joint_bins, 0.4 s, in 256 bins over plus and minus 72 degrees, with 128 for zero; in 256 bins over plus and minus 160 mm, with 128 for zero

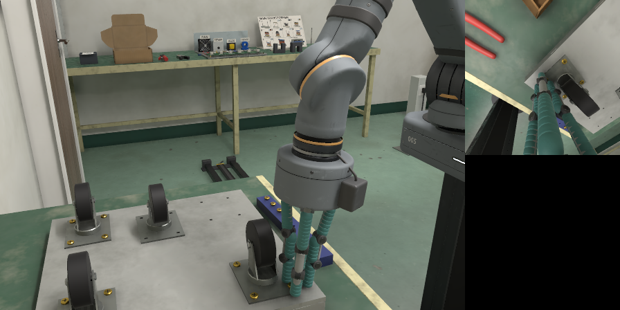R joints -42 25 32 116 -12 32 -78, 527 200 826, 9 0 -100, 100 -1 9, 20. Torso joints 695. Base. Camera 754 651 1215, -26 -90 -36, -96 29 -2

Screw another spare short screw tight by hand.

131 126 127 130 131 126 115 0 128 128 128 128
